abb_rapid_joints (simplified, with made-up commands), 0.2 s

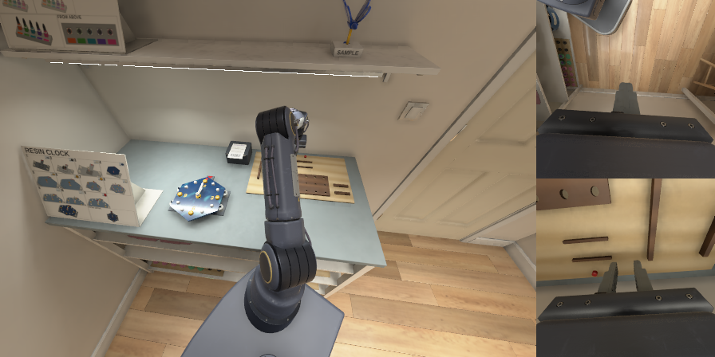R joints 34 41 -46 65 26 56 -16, 338 -713 73, 8 -14 -99, 87 50 0, 26. L joints 61 -33 12 120 -6 76 -21, 171 379 252, 1 0 -100, -48 88 0, 0. Torso joints 535. Base. Head -54 49. Camera 18 -65 686, 39 -53 -75, -81 -59 0
T_ROB_R: MoveAbsJ [34.5,40.8,-46.5,65.0,25.9,56.5,-15.8], v10, fine, tool0;
T_ROB_R: g_MoveTo 25.9;
T_ROB_L: MoveAbsJ [60.9,-32.5,11.6,120.0,-6.2,76.3,-21.0], v10, fine, tool0;
T_ROB_L: g_MoveTo 0.0;
Set_torso [534.5];
Set_base [0.0,0.0,0.0];
Set_head [-53.7,48.6];

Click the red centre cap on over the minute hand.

T_ROB_R: MoveAbsJ [44.0,44.4,-43.6,54.7,28.5,60.0,-19.2], v300, fine, tool0;
T_ROB_L: MoveAbsJ [60.9,-32.6,11.6,120.1,-6.2,76.3,-20.9], v10, fine, tool0;
Set_head [-53.6,48.6];
